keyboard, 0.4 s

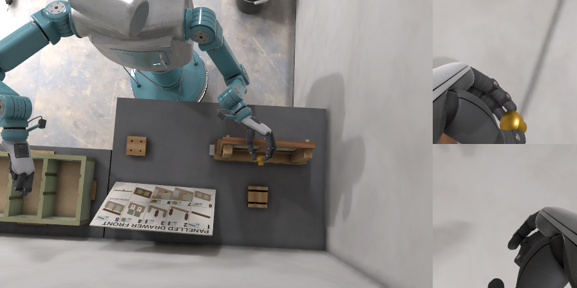R -553 975 -3, -45 51 -73, 60 -43 -67, 29, tips 16 17 107, 16 77 108, 6 44 74. L 152 1140 96, 5 27 -96, -91 40 7, 23, tips 15 -27 125, 24 -65 125, 6 -65 126. Base. Camera 2244, 0 99 12, 100 0 0

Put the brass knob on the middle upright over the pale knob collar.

L> d76 f4 w57 k15 e5 l2 x15 thumb 0 2 0 middle 0 -1 1
